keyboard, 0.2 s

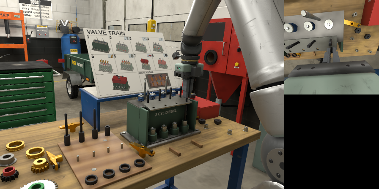R 183 207 797, 1 100 -2, 83 0 56, 7. Base. Camera 366, 1 26 97, 100 -4 0

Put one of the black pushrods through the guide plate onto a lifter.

> f5 x7
